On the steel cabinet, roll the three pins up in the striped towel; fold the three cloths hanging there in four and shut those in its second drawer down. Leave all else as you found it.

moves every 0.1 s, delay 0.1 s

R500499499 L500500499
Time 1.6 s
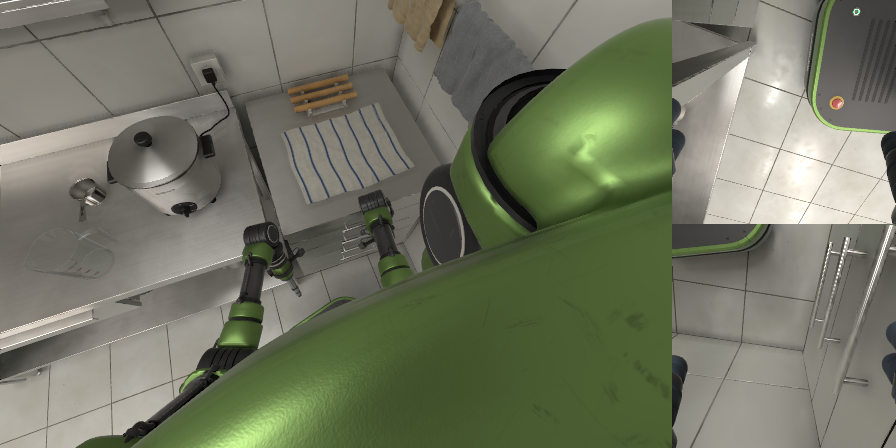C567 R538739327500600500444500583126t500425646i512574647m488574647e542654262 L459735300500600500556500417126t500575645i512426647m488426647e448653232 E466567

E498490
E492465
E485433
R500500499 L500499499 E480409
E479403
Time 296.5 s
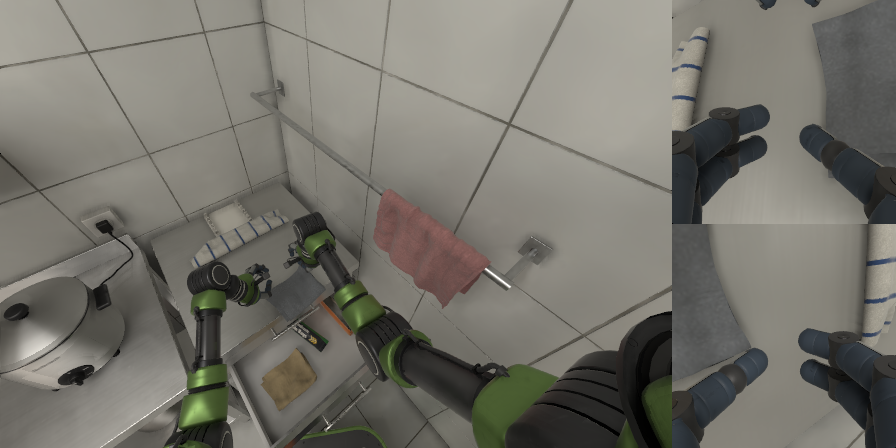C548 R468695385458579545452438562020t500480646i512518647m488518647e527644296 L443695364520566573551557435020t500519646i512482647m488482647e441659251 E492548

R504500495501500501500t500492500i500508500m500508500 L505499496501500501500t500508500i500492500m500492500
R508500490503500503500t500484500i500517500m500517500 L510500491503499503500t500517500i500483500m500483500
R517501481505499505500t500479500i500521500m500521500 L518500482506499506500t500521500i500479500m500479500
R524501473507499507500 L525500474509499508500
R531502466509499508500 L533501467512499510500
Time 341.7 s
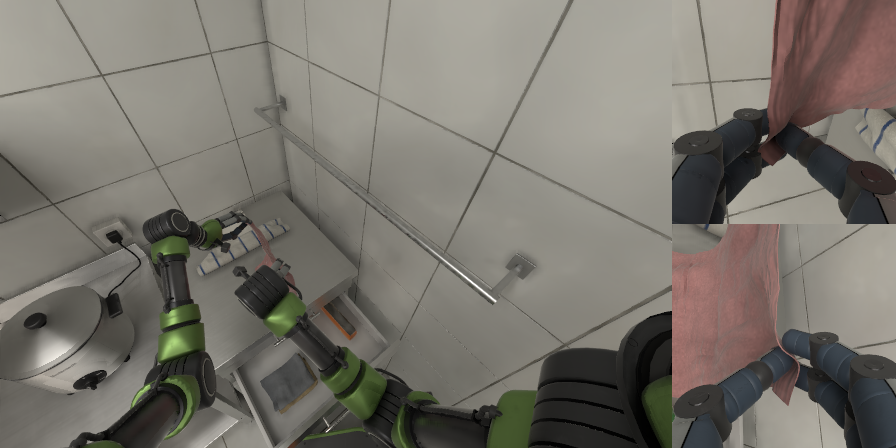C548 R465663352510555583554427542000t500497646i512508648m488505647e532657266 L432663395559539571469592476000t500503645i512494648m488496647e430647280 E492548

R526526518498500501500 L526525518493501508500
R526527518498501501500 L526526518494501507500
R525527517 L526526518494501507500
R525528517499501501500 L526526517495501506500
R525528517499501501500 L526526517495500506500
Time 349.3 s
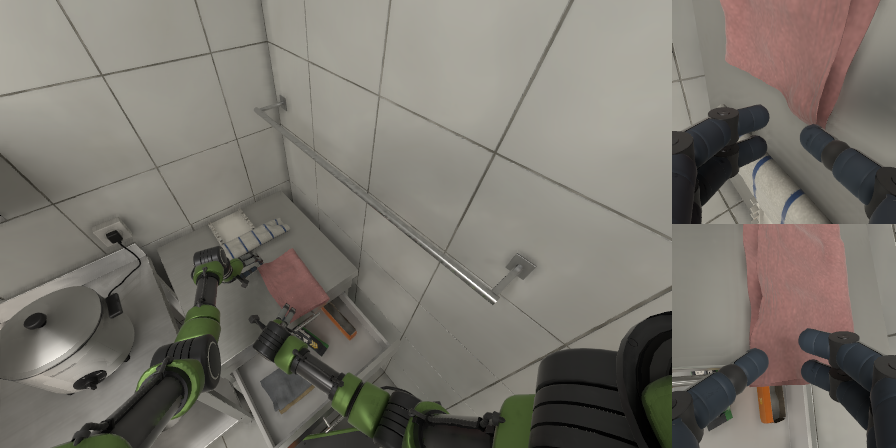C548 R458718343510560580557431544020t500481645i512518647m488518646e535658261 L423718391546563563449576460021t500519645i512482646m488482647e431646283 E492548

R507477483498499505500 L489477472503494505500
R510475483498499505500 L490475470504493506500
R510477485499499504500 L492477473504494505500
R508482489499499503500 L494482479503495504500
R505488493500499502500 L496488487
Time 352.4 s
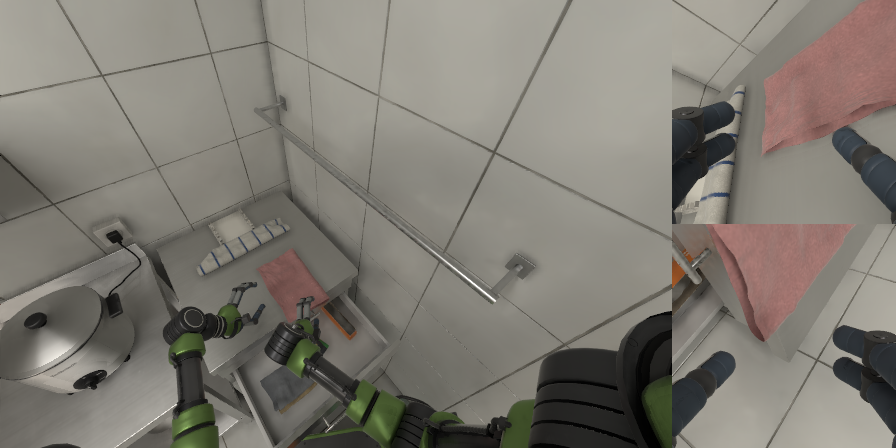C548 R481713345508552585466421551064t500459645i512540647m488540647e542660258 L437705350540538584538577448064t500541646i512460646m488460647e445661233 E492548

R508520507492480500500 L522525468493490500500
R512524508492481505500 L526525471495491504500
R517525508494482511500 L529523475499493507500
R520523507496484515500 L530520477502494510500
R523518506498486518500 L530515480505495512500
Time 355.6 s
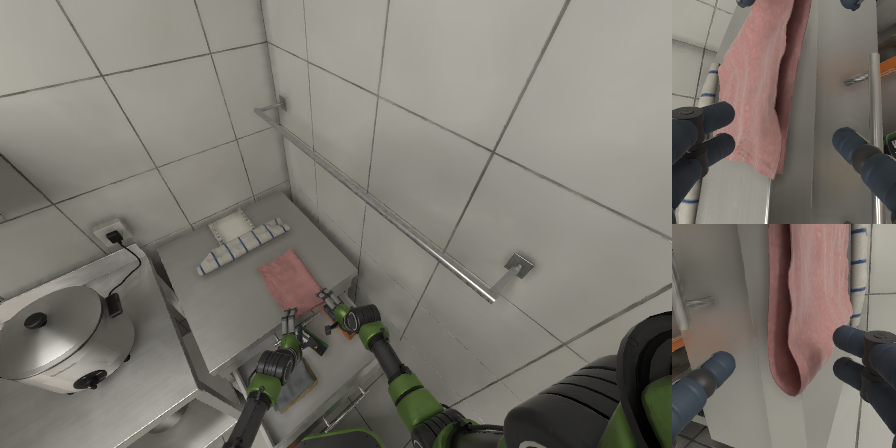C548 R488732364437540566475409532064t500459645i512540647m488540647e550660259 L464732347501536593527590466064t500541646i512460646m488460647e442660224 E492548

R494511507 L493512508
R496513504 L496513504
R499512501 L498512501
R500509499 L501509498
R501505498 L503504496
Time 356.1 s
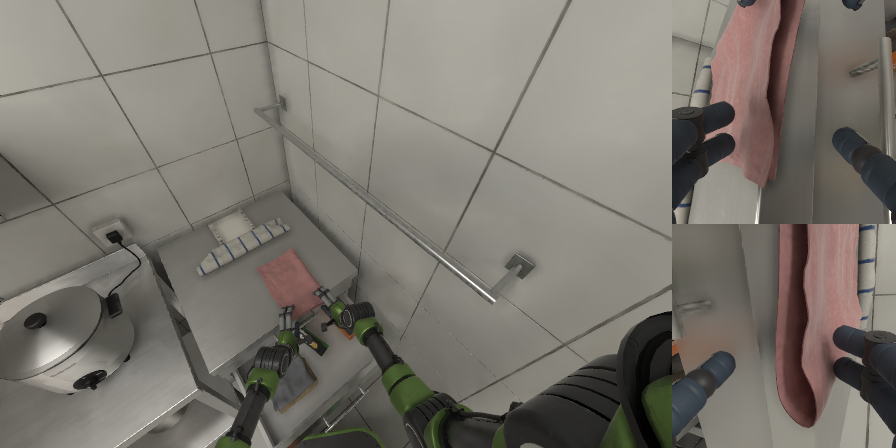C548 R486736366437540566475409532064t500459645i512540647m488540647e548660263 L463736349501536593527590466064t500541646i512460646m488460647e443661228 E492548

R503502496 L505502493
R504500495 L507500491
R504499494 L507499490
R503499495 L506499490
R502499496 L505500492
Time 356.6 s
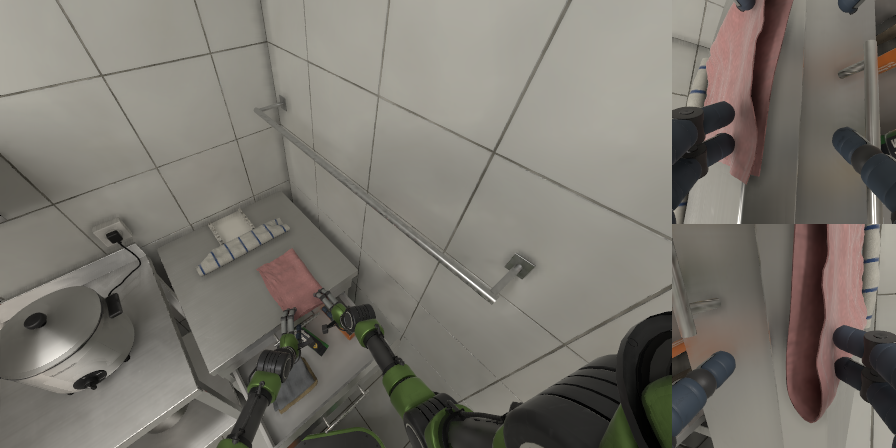C548 R487737365437540566475409532064t500459645i512540647m488540647e549660262 L465737347501536593527590466064t500541646i512460646m488460647e442661226 E492548

L504500495
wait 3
L500499499
hold
hold
L500498499
hold
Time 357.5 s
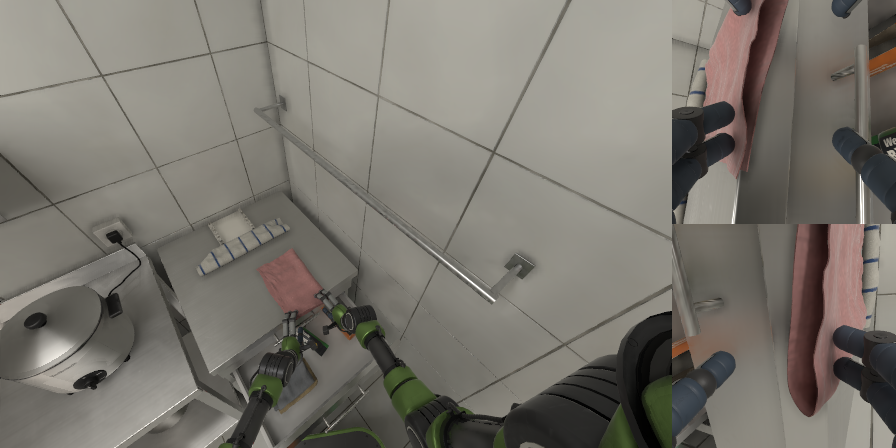C548 R488737364437540566475409532064t500459645i512540647m488540647e549660261 L466737345501536593527590466064t500541646i512460646m488460647e442660225 E492548

hold
hold
R500498499502500501500 L500499499501500501500
R500497500503500502500t500504500i500497500m500497500 L500498500503500502500
R500497500504500503500 L499498500504500503500
R500497501504500504500 L499497501505500503500
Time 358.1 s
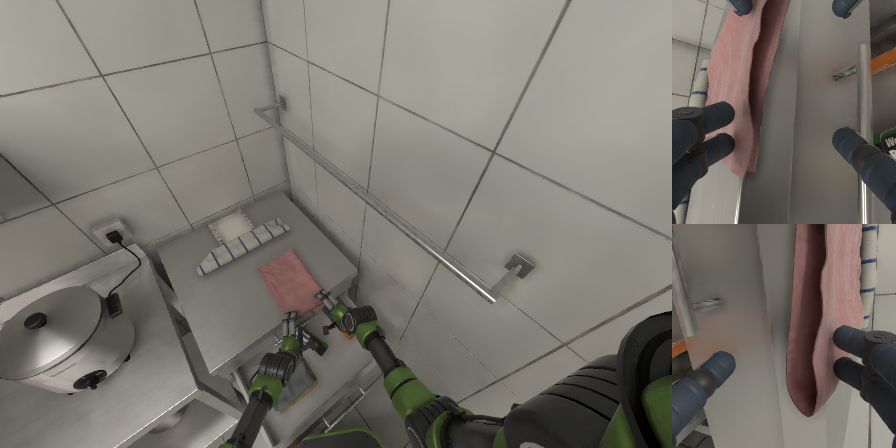C548 R488737364436538567476408531062t500460645i512539647m488539647e549660261 L466736345500534594526591467064t500541646i512460646m488460647e442660225 E492548

R500497501505500504500t500508499i500493499m500493499 L499497501505500504500
R499497501505500504500t500505500i500495500m500495500 L499497501505500504500
R499496500505500503500t500505500i500495500m500495500 L499497501504500504500
R499496500505500503500t500504501i500495501m500496501 L499497501504500503500
R499496500505500503500t500504500i500495500m500496500 L499497501505500503500
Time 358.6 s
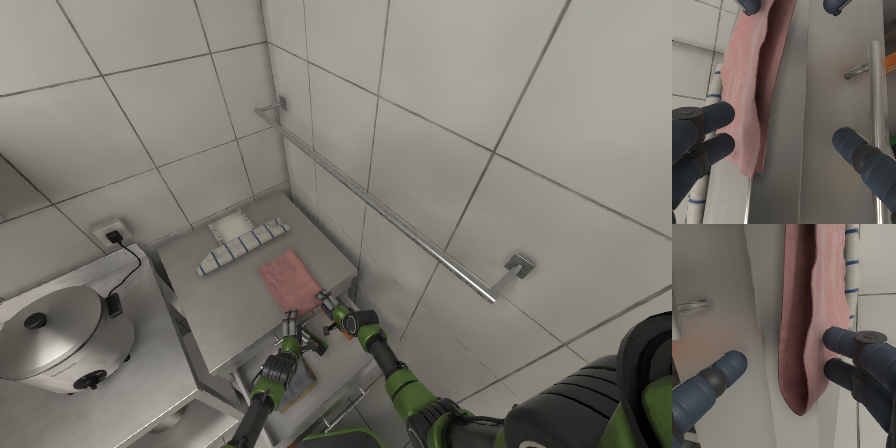C548 R487736365435531569481405525048t500467645i512532646m488533646e549660260 L465735346499528596521594473064t500541646i512460646m488460647e442660225 E492548

R499496500504500504500t500505500i500495500m500495500 L499497501505500503500
R500496500504500504500t500504500i500495500m500495500 L499497502505500504500
R500496500504500504500t500502500i500498500m500499500 L499497502505500504500
Rt500507498i500494499m500495499 L499497501505500504500
R500496500503500502500t500505500i500495500m500495500 L499497501504499503500
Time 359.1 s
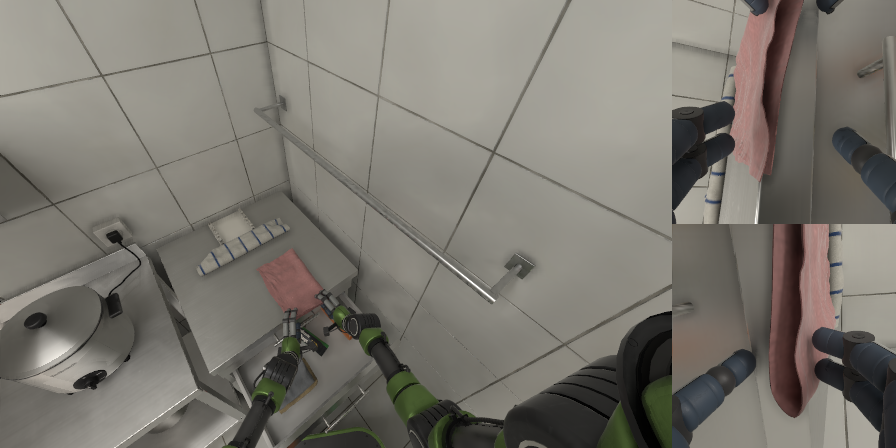C548 R487734365433523571486403519036t500474645i512526647m488527646e550660260 L464734347497521598516597480064t500541646i512460646m488460647e442660225 E492548

R500496499i500495500 L499498500503499502500
R500496499t500503501i500496500m500496500
R500495499t500503500i500496500m500496500
R500495499t500505500i500495500m500495500 L500499499
R500495499501500501500t500505500
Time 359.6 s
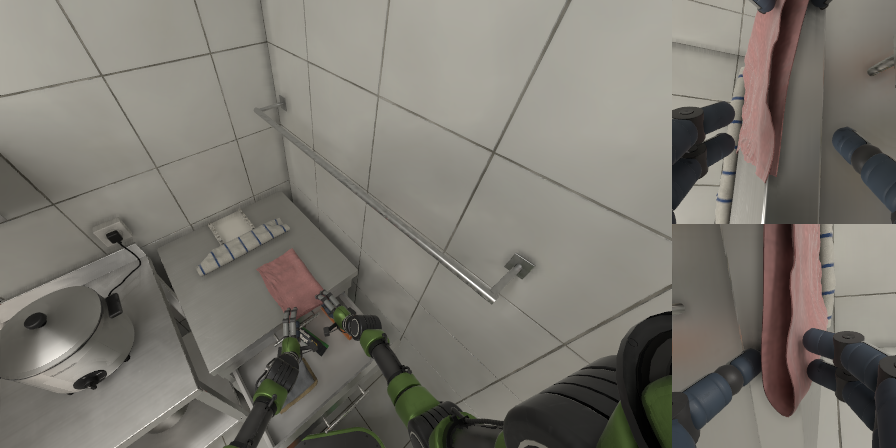C548 R487733365433521571487402517024t500479645i512520646m488521646e550660259 L464734347496518598514597482064t500541646i512460646m488460647e442660226 E492548

R500496499i500495500m500496500
R500496499t500505500i500496500m500496500
R500495499501500501500t500505500i500495500m500496500
R500494499t500505500i500495500m500496500
R500494499502500501500t500505500i500495500m500495500
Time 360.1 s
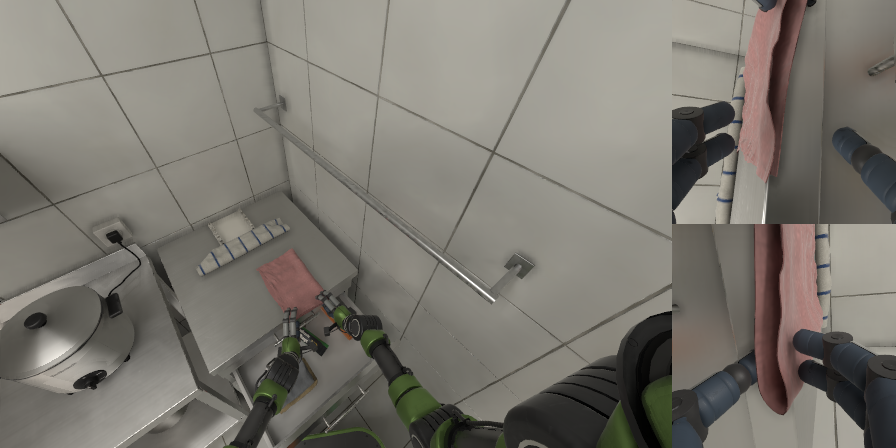C548 R487731365433520571488402517011t500485646i512512647m488515646e550661258 L464734347496518598514597482064t500541646i512460646m488460647e442661226 E492548

R500495500t500506500i500495500
Rt500506500i500495500m500495500
Rt500506500i500495500m500495500
Rt500506499i500495500m500495500
R499498501t500507499i500495500m500495500
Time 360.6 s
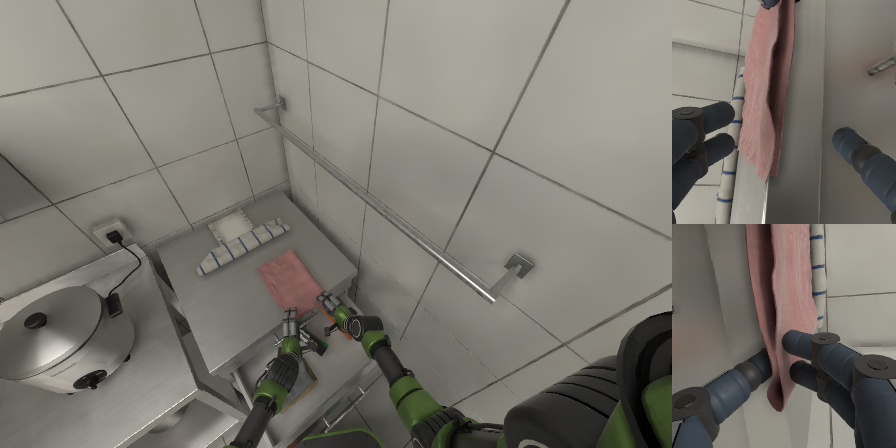C548 R487730364433519571489402516000t500491646i512506647m488509647e551661257 L464734347496518598514597482064t500541646i512460646m488460647e442661226 E492548

Rt500507499i500494500m500495500
Rt500507499i500494499m500494500
Rt500503498i500497498m500493499
Rt500508497i500492497m500494498
R499498500t500515493i500487495m500490495
R501498498t500521490i500483493m500486493
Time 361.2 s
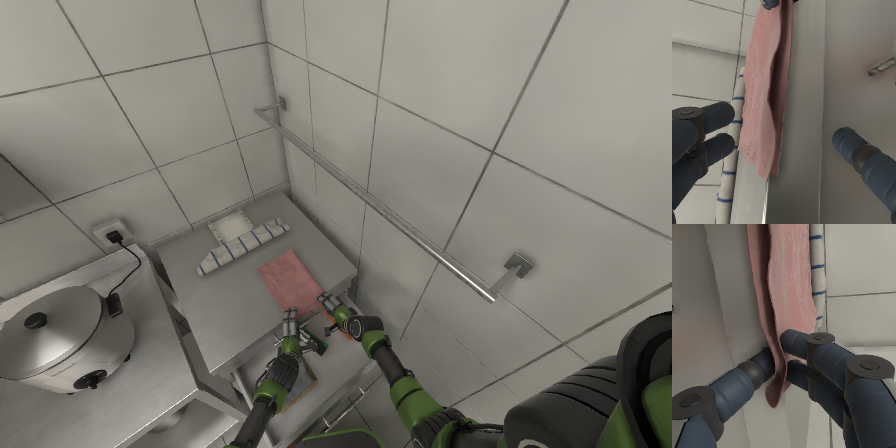C548 R488730364433519572489402515000t500491647i512505648m488506648e551661257 L464734348496518598514597482064t500541646i512460646m488460647e442661226 E492548

R503498495t500521489i500483491m500485492
R506499492i500483492m500486493
R508499489
R508499488
R507498490
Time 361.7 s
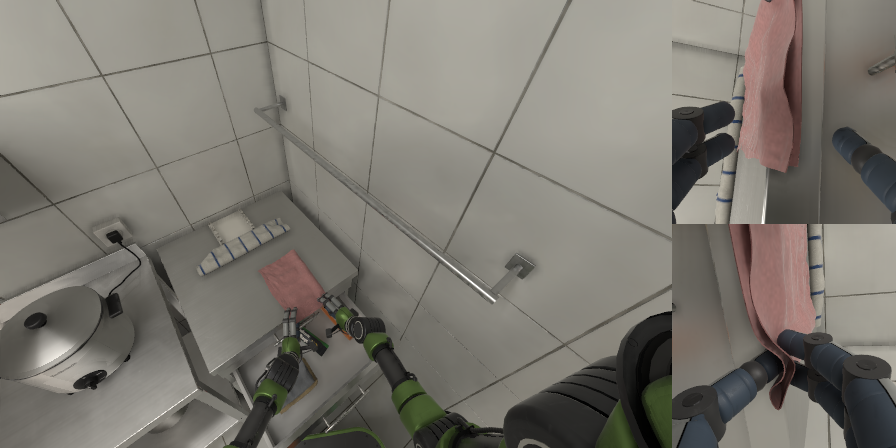C548 R490730362433519572489402515000t500494646i512504648m488505647e552661253 L464734347496519598514597482064t500541646i512460646m488460647e442660226 E492548

R505498492
R503498495i500484492
hold
hold
hold
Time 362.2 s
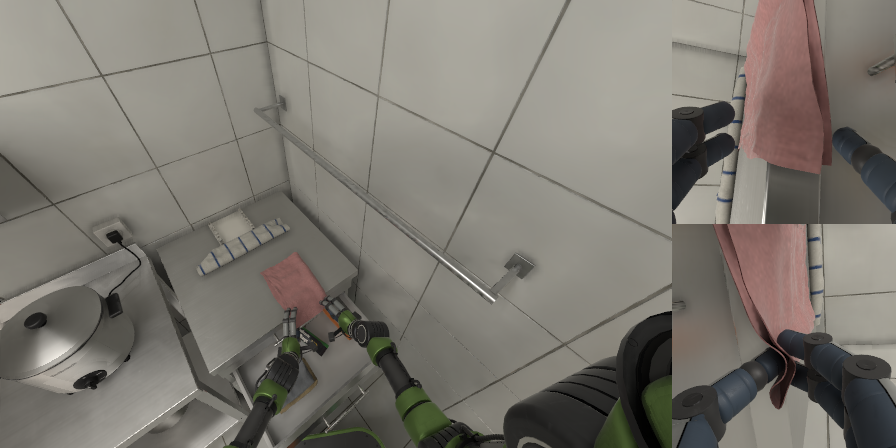C548 R491729360433519572489402515000t500494646i512504648m488505647e553661251 L464734347496519598514597482064t500541646i512460646m488460647e442660226 E492548

L501498499
L502497499t500496500i500503500m500503500
L502496498t500497500
L502496498501500501500t500497500
L501496498t500491499i500507500m500507500
L501496498t500495500i500505500m500505500
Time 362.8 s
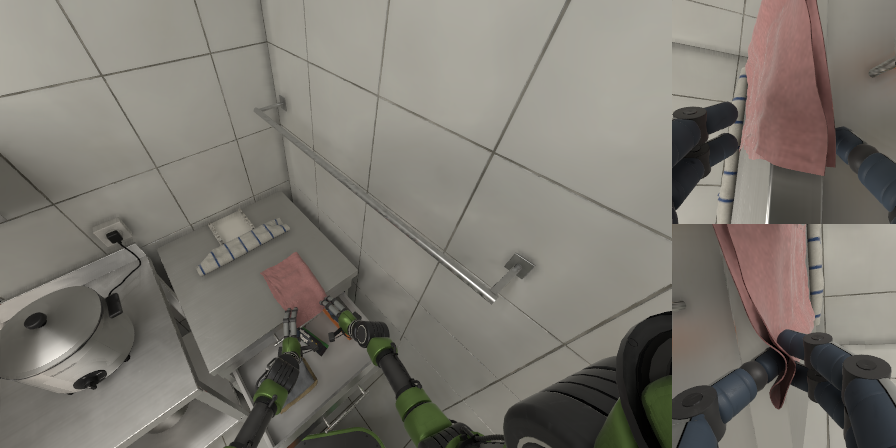C548 R491729360433519572489402515000t500494646i512504648m488505647e553661251 L465733347496518598514597482059t500538646i512462646m488462647e441660225 E492548

L501496498t500495500i500505500m500505500
L502496497t500496500i500505500m500505500
L502496497t500496500i500505500m500505500
L502496497t500498500i500501500m500502500
L501496498501500500500t500493499i500505499m500506499
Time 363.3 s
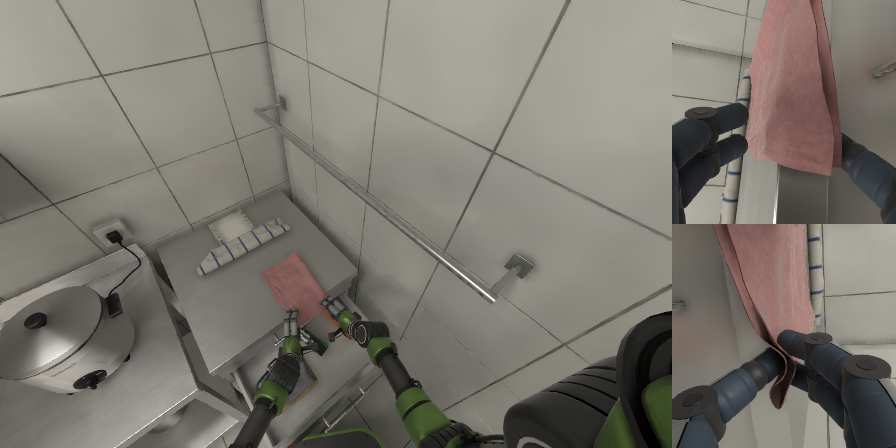C548 R491729360433519572489402515000t500494646i512504648m488505647e553661251 L465731346496518598513598483042t500530645i512470646m488470647e441660224 E492548

L501496497t500495500i500505500m500505500
L501497497m500505500
L501497497t500496500i500504500m500504500
L502498497t500496500i500504500m500505500
L502498497t500496500i500504500m500505500
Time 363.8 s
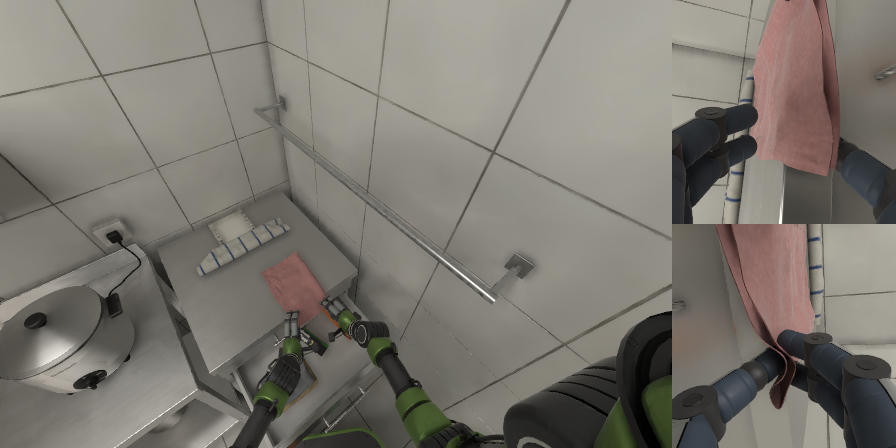C548 R491729360433519572489402515000t500494646i512504648m488505647e553661251 L466730346496517598513598484031t500524645i512475646m488476646e440660223 E492548

L502498497t500496500i500504500m500505500
L502498497t500496500i500504500m500505500
L502498497t500496500i500504500m500505500
L502499497t500496500i500504500m500505500
Lt500496500i500504500m500505500
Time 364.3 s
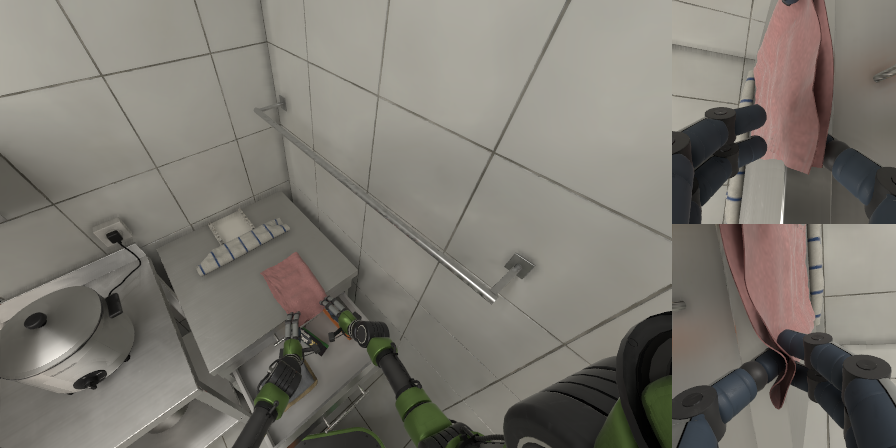C548 R491729360433519572489402515000t500494646i512504648m488505647e553661251 L466730345496517598513598484019t500518645i512481646m488483647e440660223 E492548

L501501498t500496500i500504500m500505500
L502501497t500496500i500504500m500505500
L502501497t500496500i500504500m500505500
Lt500496500i500504500m500505500
L501500498t500496500i500504500m500505500
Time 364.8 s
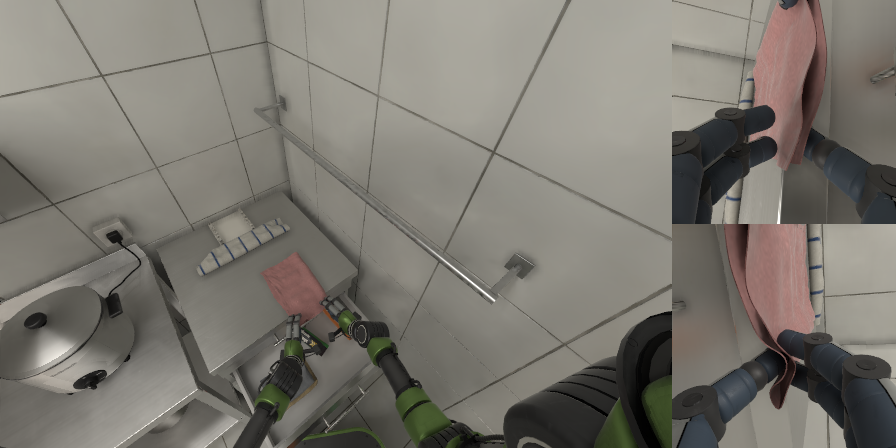C548 R491729360433519572489402515000t500494646i512504648m488505647e553661251 L467730344496517598513598484007t500512645i512487646m488490647e440660222 E492548

Lt500496500i500504500m500505500
Lt500496500i500504500m500505500
Lt500496500i500504500m500506500
Lt500495500i500505500m500506499
Lt500499500i500505500
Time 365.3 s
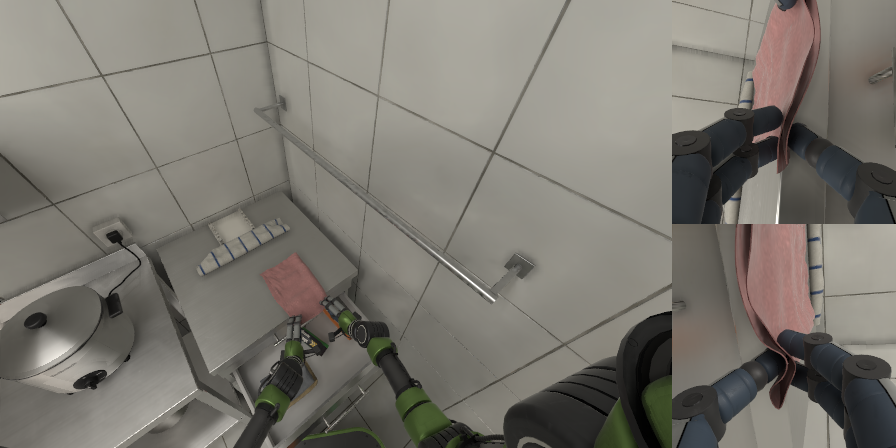C548 R491729360433519572489402515000t500494646i512504648m488505647e553661251 L467730344496517598513598484000t500509646i512491647m488494648e440660222 E492548

Li500506500m500504498
Li500507499
R500495499499500499500 L500495499499500500500t500495498i500503499m500506498
R500490500498500498500 L500490499498500499500t500488495i500507496m500510496
R499482500496500497500 L501482500497500498500t500482492i500511494m500515493
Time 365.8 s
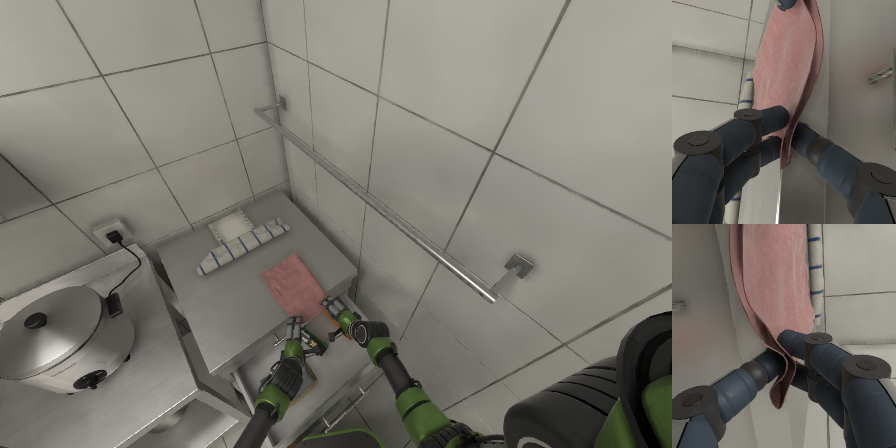C548 R491729360433519572488402516000t500494646i512504648m488505647e553661251 L467730344496518598513598483000t500510647i512495648m488494648e439660222 E492548

R499475500494500496500 L501475499495500496500t500480490i500513493m500517492
R499470500493500495500 L501470499494500495500
R499467501493500494500 L502467499494500495500
R500464501493500494500 L502465499493500495500
R500463500492500494500 L502464499493500494500
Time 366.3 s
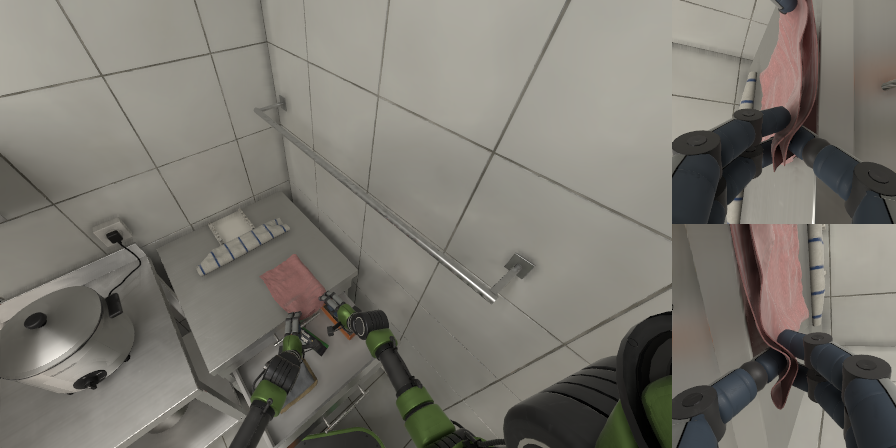C548 R491717360435531569481405525000t500494646i512504648m488505647e554661249 L468718344497526597519595475000t500507646i512496646m488496648e438659218 E492548

R501461500492500494500 L501462499492500494500
R501460499492500493500 L501462499492501493500
R501459499492500493500 L501461498492501493500
R501459499492500493500 L501462498492500493500
R501461499492500494500 L501463498492500494500
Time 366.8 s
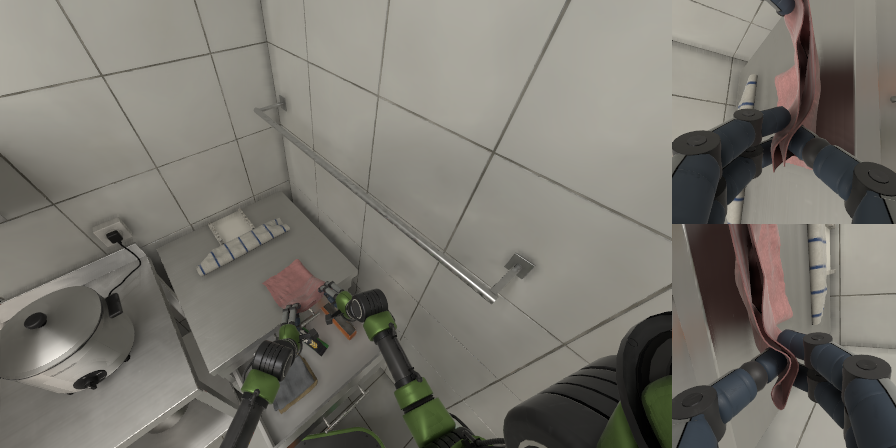C548 R491704360438543565474410534000t500494646i512504648m488505647e553661250 L468705344500536593527590466000t500507646i512496646m488496648e439659216 E492548

R500463499492500494500 L501466498492500494500
R500466498492500494500 L501469498493500494500
R500468498493500495500 L502472498493500495500
R501470498493500495500 L502475498494500495500
R501472499494500495500 L501477498494500495500
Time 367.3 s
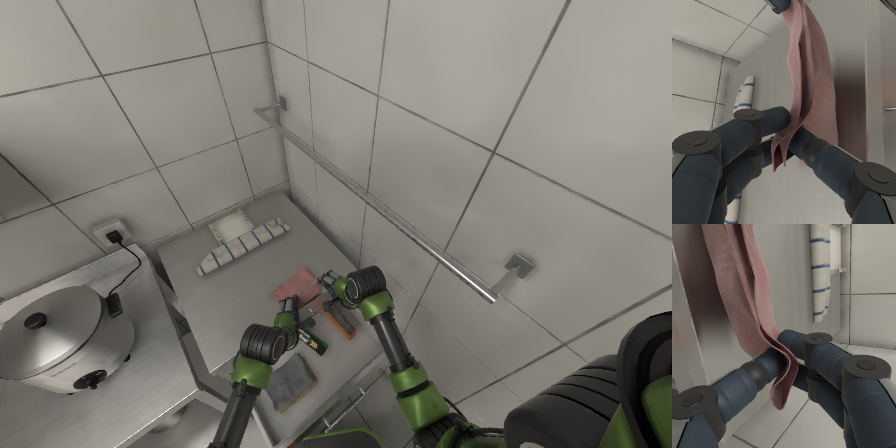C548 R491690360442555560467417544000t500494646i512504648m488505647e551661257 L469693343504545589534583456000t500507646i512496646m488496648e440659218 E492548

R501478499495500496500 L501482498495500496500
R501485499496500497500 L501487498496500497500
R500497499496500497500 L500498499496500497500
R499508500496500497500 L499508500496500497500
R499518500495500496500 L499517500495500496500
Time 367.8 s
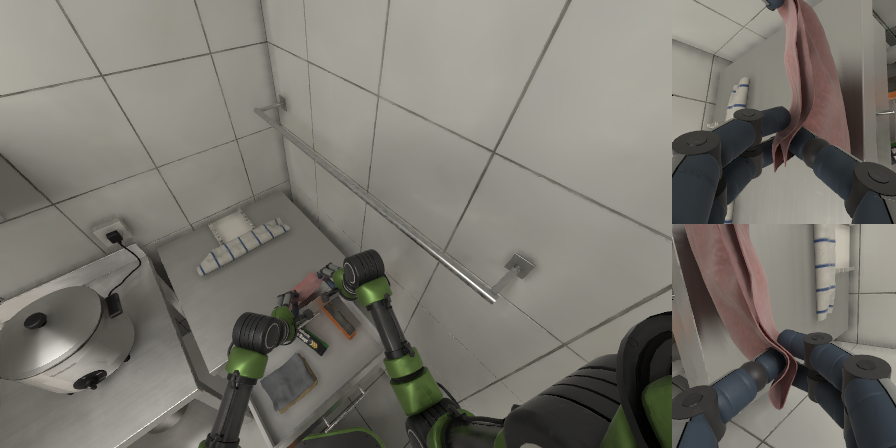C548 R491684360445562556462422549000t500494646i512504648m488505647e549660261 L469688343506551586538578451000t500507646i512496646m488496648e442660220 E492548

R499525501494500495500 L499522500494500495500
R498527502494500495500 L499524501494500495500
R498528502493500495500 L499525501494500495500
R498528501493500495500 L499524501494500495500
R498527501494500495500 L499524501494500495500
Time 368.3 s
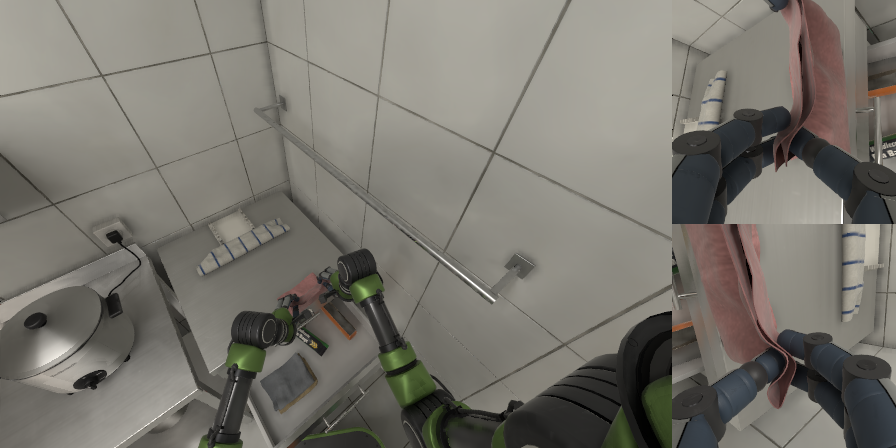C548 R491695360450571550457430556000t500494646i512504648m488505647e547659265 L468698343510558581544571444000t500507645i512496646m488496648e443660223 E492548

R498523501495500496500 L499520500494500496500
R499517500496500497500 L499515500
R500510500 L500509499
L500504499499500499500
L500501499
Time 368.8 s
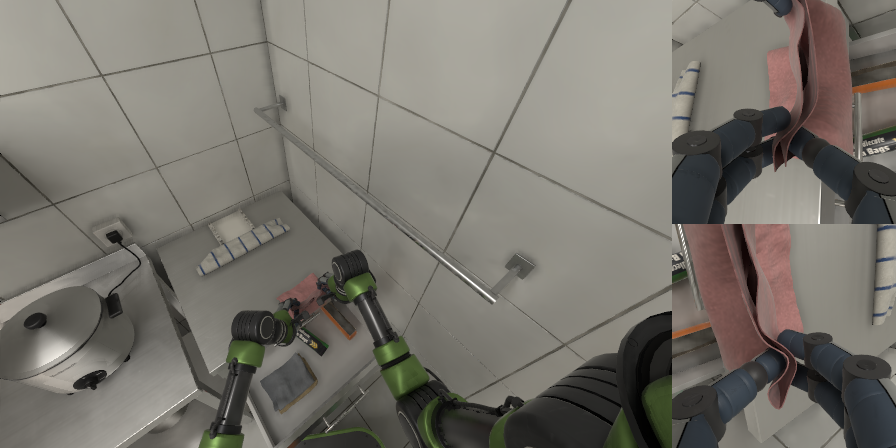C548 R490702361452575546454434560000t500494646i512504648m488505647e545659268 L468704343512562578546566441000t500507645i512496646m488496648e443660225 E492548

hold
hold
R499501501 L499501501499500499500
R497504504499500499500 L497503503498500499500
R494507508498500498500 L494506507496500497500
